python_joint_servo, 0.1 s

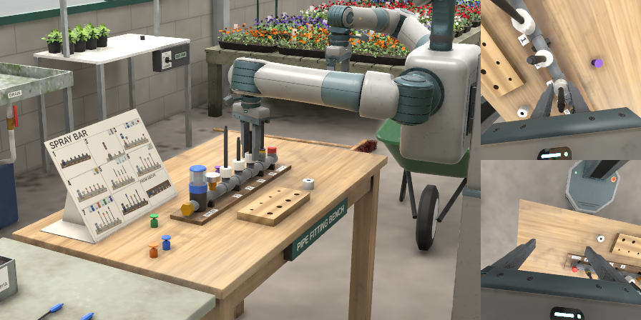R joints 107 59 -87 130 -71 98 -107, 440 -282 268, 0 0 -100, 0 100 0, 128. L joints 95 10 -104 82 97 -77 -42, 641 -22 96, 0 0 -100, 92 -39 0, 37. Torso joints 681. Base. Camera -354 2110 842, 41 -86 -31, -90 -44 0
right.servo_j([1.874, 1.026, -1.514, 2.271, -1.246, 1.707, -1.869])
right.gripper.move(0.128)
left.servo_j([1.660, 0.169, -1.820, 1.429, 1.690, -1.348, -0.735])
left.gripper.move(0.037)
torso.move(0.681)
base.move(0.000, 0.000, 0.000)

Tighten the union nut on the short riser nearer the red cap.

right.servo_j([1.878, 1.025, -1.512, 2.269, -1.242, 1.710, -1.870])
left.servo_j([1.647, 0.172, -1.800, 1.429, 1.676, -1.366, -1.387])
left.gripper.move(0.000)
torso.move(0.679)
